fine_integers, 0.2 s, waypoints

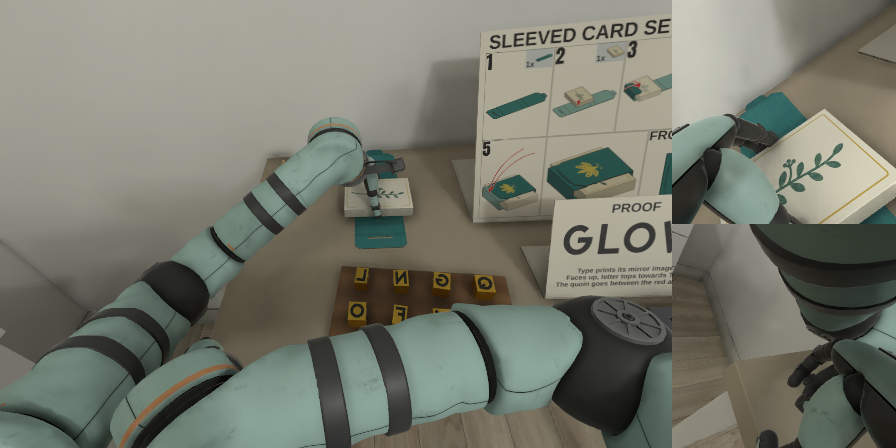R 293 251 34, 1 1 -100, 64 77 2, 28, tips 13 11 90, 13 67 91, 5 36 62. L 694 178 18, 8 -25 -96, -95 -31 0, 81, tips 13 9 103, 18 -90 104, 3 -88 105. Base. Head 22 30. Camera 225 36 439, 63 32 -70, 36 -93 -10
29338,25066,3367,10642,29500,237,2834,1313,1087,9049,1321,6734,9146,542,3627,6197,69440,17805,1847,24039,-17356,3183,8060,1291,892,10326,1778,-8966,10369,342,-8779,10535,0,0,0,3802,5202

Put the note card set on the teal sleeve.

29336,25060,3372,10642,29498,237,2807,1307,1085,9039,1342,6716,9142,543,3625,6276,69449,17852,1463,24039,-17352,3190,6984,1110,2,10400,1696,-7808,10664,392,-7654,10597,3,2,-1,3807,5205
